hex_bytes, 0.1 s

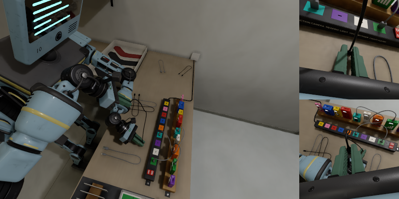R -50 426 367, 66 72 21, 30 0 -95, 9. L 25 743 346, 78 52 -35, -32 -14 -94, 9. Base. Camera 767, 7 73 68, 100 -9 0

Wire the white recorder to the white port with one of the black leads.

7F08128157F880E80CFFE8258027EE800800800FF6800800800
